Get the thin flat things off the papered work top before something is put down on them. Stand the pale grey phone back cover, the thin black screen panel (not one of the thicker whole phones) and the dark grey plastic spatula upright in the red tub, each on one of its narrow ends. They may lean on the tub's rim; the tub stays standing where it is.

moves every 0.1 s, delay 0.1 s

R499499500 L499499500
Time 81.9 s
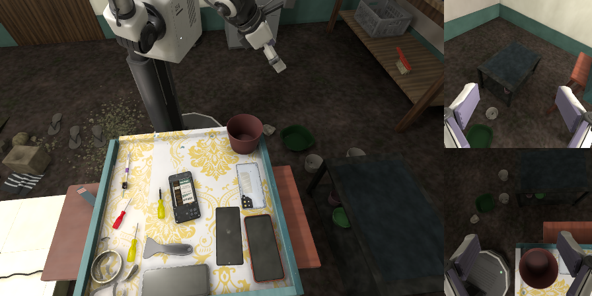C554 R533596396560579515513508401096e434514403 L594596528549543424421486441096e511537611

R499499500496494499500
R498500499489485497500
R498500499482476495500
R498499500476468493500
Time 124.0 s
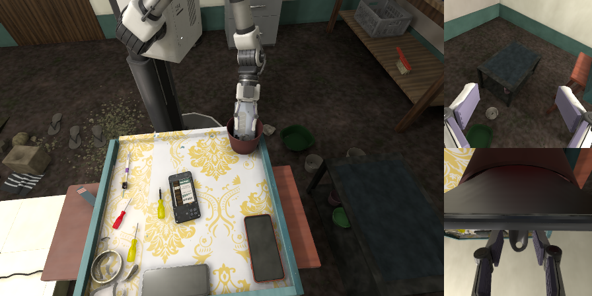C554 R513648378491573433600504492040e489533430 L595597528549543424421486441096e510537611

R499467500518501499500
R499468499518501499500
R499470498518501499520
R499471496518501499500
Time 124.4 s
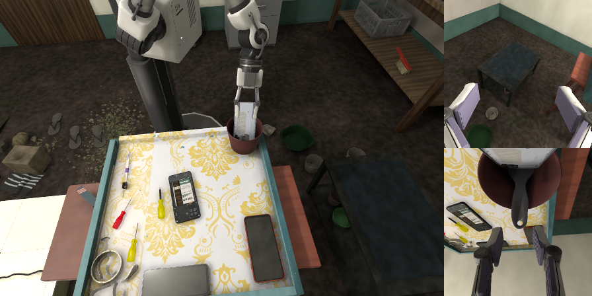C554 R513634379492588452600504491040e471522419 L594596528549543424421486441096e511537611

R499472494518501499500
R498474493517501499500
R498477493516501499500
R498480493515500499500
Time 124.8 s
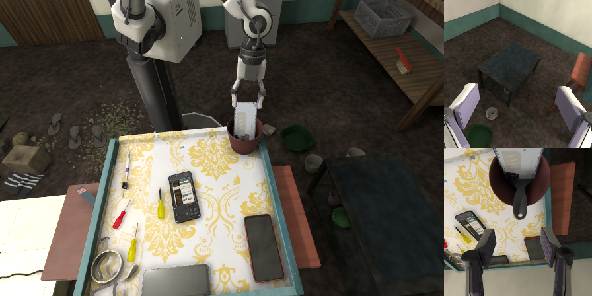C554 R513622378494597477600504491060e455519405 L594596528549543424421486441096e511537611

R498486494511500500500
hold
R499499499501500500500
hold
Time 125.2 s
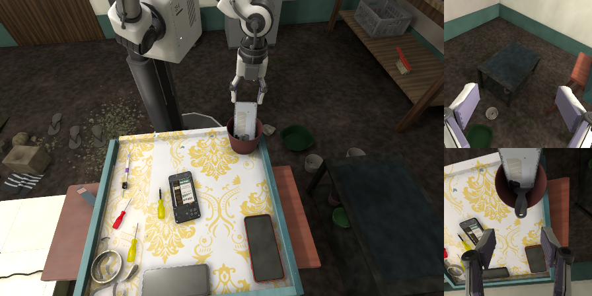C554 R512614375495600496600505492060e449521397 L594596528549543424421486441096e511537611

hold
hold
hold
R499501498
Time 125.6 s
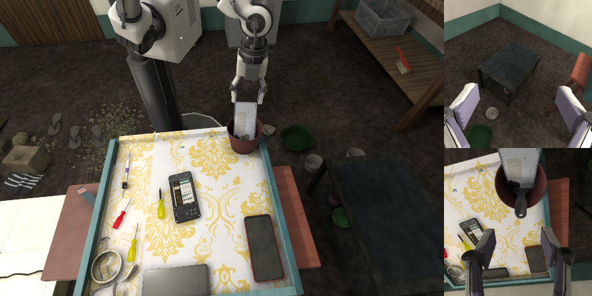C554 R512614375495600496600504492060e449521397 L594596528549543424421486441096e511537611

hold
hold
hold
hold
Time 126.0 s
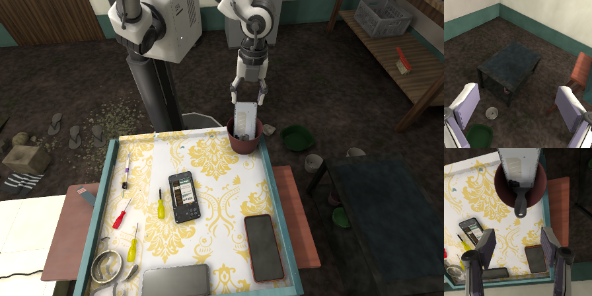C554 R512615375495600496600504492061e449521397 L594596528549543424421486441096e511537611

hold
hold
hold
hold
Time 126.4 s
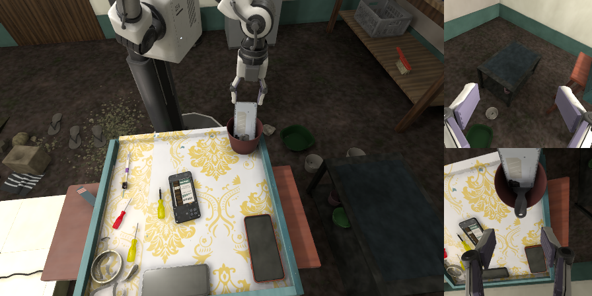C554 R512615375495600496600504492060e449521397 L594596528549543424421486441096e511537611

hold
hold
hold
hold
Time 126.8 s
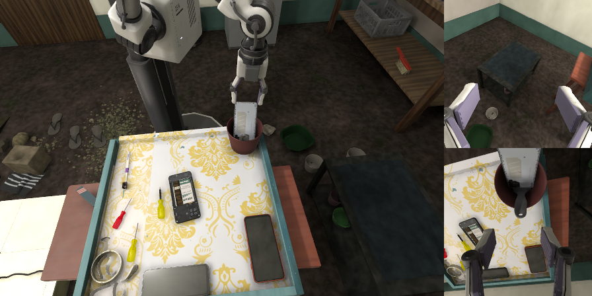C554 R512615375495600496600504492060e449521397 L594596528549543424421486441096e511537611

done
